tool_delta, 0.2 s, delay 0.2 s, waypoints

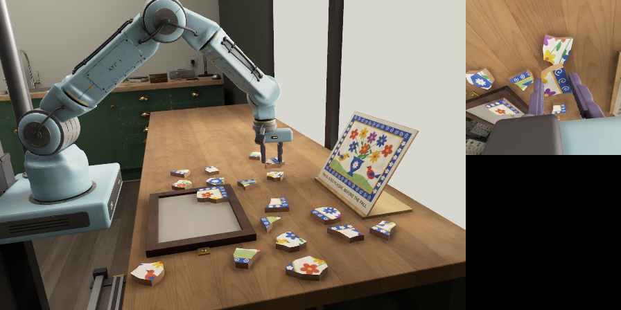R 80 324 962, 0 100 0, 100 0 0, 36. Base. Camera 397, -2 30 95, 100 5 0

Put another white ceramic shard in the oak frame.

R413412501501500500464
